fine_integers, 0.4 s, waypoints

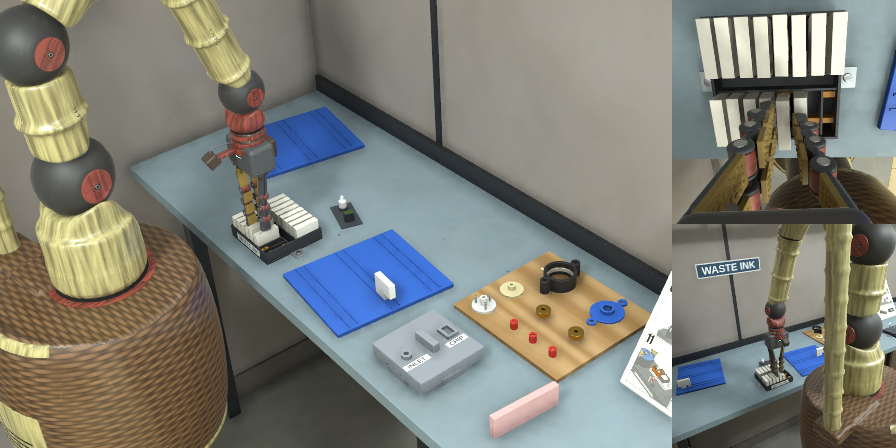R 395 18 67, 1 3 -100, -20 -98 -3, 16. Base. Camera -620 -1279 1171, 56 60 -57, 68 -72 -9
39493,1846,6655,-30918,3103,-111,1631,0,0,0

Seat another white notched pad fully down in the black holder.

39410,1732,7359,-30914,3098,-147,2014,-15,8,2
